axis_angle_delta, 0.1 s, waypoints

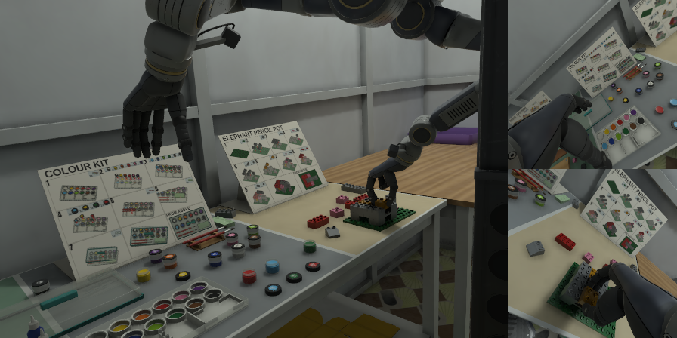R 179 -237 67, 0 0 -100, 95 -32 0, 26, tips 15 27 124, 24 68 125, 7 68 125, -10 43 56, -22 42 51. L 363 400 330, 0 0 -100, -95 30 0, 96, tips 15 12 123, 21 -106 124, 4 -106 125, -13 -107 122, -28 -104 102. Base. Camera -95 856 422, 53 -82 -21, -85 -52 -9

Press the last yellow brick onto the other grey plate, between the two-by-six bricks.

right position: 0.0 0.0 0.0; rotation: 0.99 -0.07 -0.13 0.1; gripper: 1.0; thumb: 0.3 2.6 -0.9; index: -0.1 -1.3 -0.4; middle: -0.1 -1.3 -0.5; ring: 0.0 0.0 0.0; little: 0.0 0.0 0.0
left position: 0.0 -0.1 0.0; rotation: 0.06 -0.70 0.71 0.6; thumb: 0.0 0.0 0.0
base: 0.0 0.0 0.0
